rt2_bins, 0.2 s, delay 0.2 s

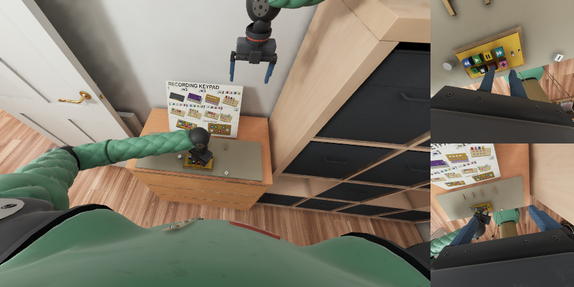R 636 -60 461, 0 0 -100, 0 -100 0, 110. L 485 115 70, -3 2 -100, -53 -85 0, 31. Camera 132 10 804, 54 5 -84, 10 -100 0

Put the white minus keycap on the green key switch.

0 128 128 128 128 128 128 0 121 93 126 130 135 177 184
